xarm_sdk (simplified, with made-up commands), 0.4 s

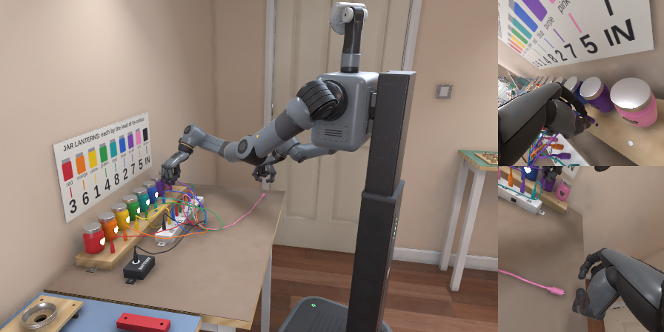R 395 -51 59, -1 0 -100, 100 -5 -1, 7, tips 17 30 108, 25 63 109, 6 44 75, -13 40 67. L 678 233 92, -2 3 -100, -27 -96 -2, 0, tips 24 -41 123, 25 -60 122, 6 -35 75, -12 -33 68. Base. Camera -282 1255 617, 48 -82 -31, -86 -50 1
right.set_servo_cartesian([394.6, -51.2, 59.0, -179.6, -0.1, 87.1])
right.set_gripper_position(62)
right.move_thumb(17.1, 29.7, 107.9)
right.move_index(25.4, 62.9, 108.9)
right.move_middle(5.6, 43.6, 75.0)
right.move_ring(-13.1, 40.0, 66.7)
left.set_servo_cartesian([677.8, 232.8, 91.9, -178.8, 1.7, -15.6])
left.set_gripper_position(0)
left.move_thumb(24.0, -40.6, 122.6)
left.move_index(24.7, -59.9, 122.5)
left.move_middle(5.6, -35.4, 74.8)
left.move_ring(-12.5, -33.3, 67.8)
base.move(0.0, 0.0, 0.0)

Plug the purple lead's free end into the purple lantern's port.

right.set_servo_cartesian([395.0, -51.1, 59.0, -179.6, -0.1, 87.1])
right.set_gripper_position(66)
right.move_thumb(17.1, 29.8, 107.9)
right.move_index(25.3, 62.8, 108.5)
right.move_middle(5.6, 43.4, 74.3)
right.move_ring(-13.1, 40.1, 66.6)
left.set_servo_cartesian([678.4, 234.1, 79.8, -180.9, 3.9, -15.7])
left.move_thumb(24.8, -47.2, 120.4)
left.move_index(24.7, -54.2, 120.5)
left.move_middle(5.6, -35.5, 74.8)
left.move_ring(-12.8, -33.3, 67.9)
